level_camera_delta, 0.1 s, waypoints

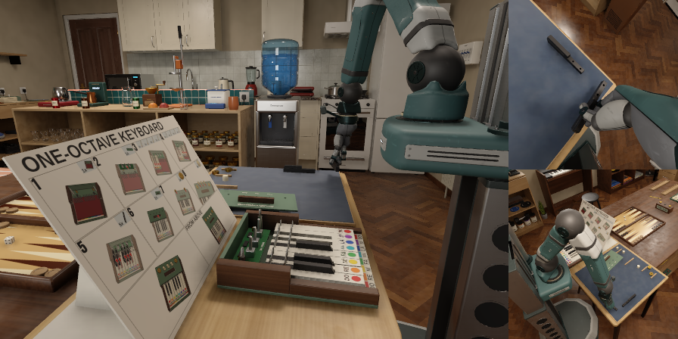R 292 270 999, -10 80 -59, 14 60 79, 0, tips 45 59 111, 20 45 119, 6 40 64. Base. Camera 341, 0 28 96, 100 1 0

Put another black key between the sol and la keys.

R468489452500478500500t497498502i500500500m500500501 B501500500
